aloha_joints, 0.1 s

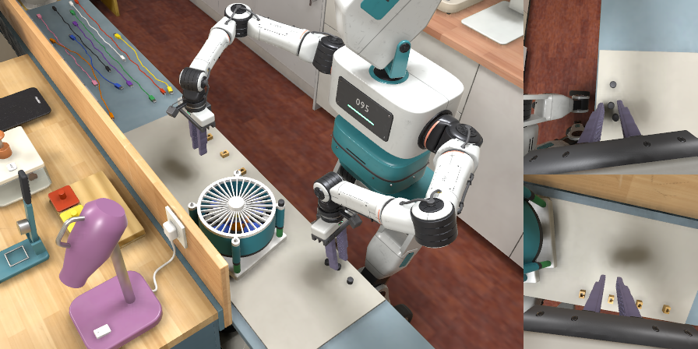R joints 104 66 -107 102 -85 85 -148, 451 -360 117, 0 0 -100, 5 -100 0, 26. L joints 102 32 -118 121 -90 81 8, 337 176 44, -5 24 -97, 98 19 0, 31. Torso joints 343. Base. Camera 1010 739 1272, -41 -56 -72, -81 58 1
[1.779, 0.551, -2.052, 2.119, -1.571, 1.407, 0.144, 0.24, 1.821, 1.143, -1.862, 1.772, -1.485, 1.486, -2.583, 0.20, 0.343, 0.000, 0.000, 0.000]

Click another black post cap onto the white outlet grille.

[1.752, 0.545, -2.068, 2.109, -1.603, 1.390, 0.150, 0.24, 1.821, 1.144, -1.862, 1.772, -1.485, 1.485, -2.583, 0.20, 0.343, 0.000, 0.000, 0.000]
